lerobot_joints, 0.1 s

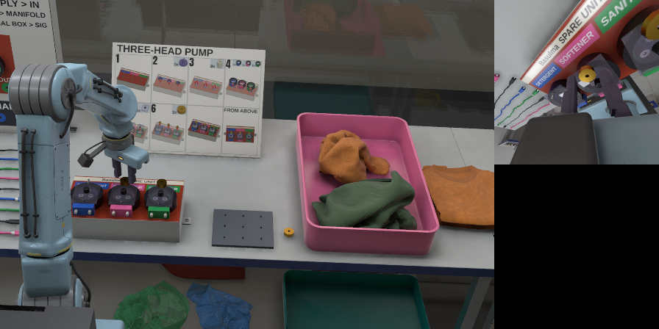R joints -9 21 -21 113 -5 56 -2, 493 -60 129, 0 0 -100, -50 -86 0, 32. Torso joints 471. Camera -809 -322 1177, 79 -3 -61, 1 -100 5
{"j1.pos": -8.8, "j2.pos": 20.6, "j3.pos": -20.9, "j4.pos": 112.9, "j5.pos": -5.3, "j6.pos": 56.2, "j7.pos": -2.0, "grip.pos": 44, "t1.pos": 470.5}

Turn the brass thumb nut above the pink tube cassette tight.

{"j1.pos": -3.7, "j2.pos": 19.2, "j3.pos": -14.0, "j4.pos": 114.2, "j5.pos": -8.4, "j6.pos": 55.2, "j7.pos": -25.7, "grip.pos": 44, "t1.pos": 470.5}
